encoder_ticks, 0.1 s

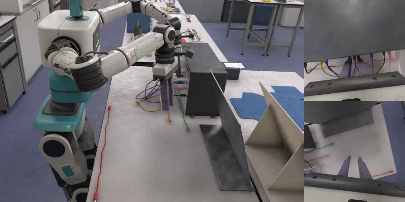R joints 114 63 -96 110 -82 98 -109, 441 -320 1072, 13 -6 -99, -42 -91 0, 30. L joints 110 29 -109 92 97 -75 61, 540 133 998, 21 0 -98, 0 -100 0, 21. Torso joints 382. Base. Camera 323 -1235 1593, 6 87 -48, 100 -3 5
3343,2767,954,3299,1111,3162,809,30,3296,2381,808,3096,3146,1198,2740,21,382,0,0,2048

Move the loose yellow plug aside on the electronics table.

3342,2768,953,3298,1110,3161,809,30,3339,2372,829,3083,3201,1151,2713,21,382,0,0,2048
